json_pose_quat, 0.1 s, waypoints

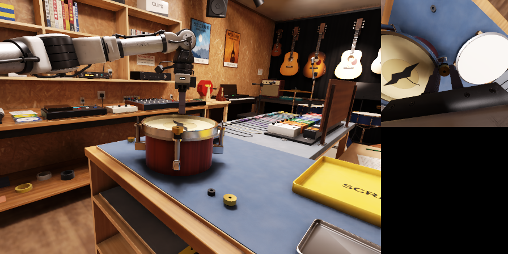R 884 92 151, 1 0 -100, 70 72 0, 24. Base. Camera 402 -427 263, 69 68 -24, 71 -70 5
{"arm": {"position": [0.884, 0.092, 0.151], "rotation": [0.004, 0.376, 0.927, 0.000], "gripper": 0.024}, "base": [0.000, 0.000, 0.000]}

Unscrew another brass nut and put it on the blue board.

{"arm": {"rotation": [0.004, 0.239, 0.971, -0.003], "gripper": 0.000}, "base": [0.000, 0.000, -0.001]}
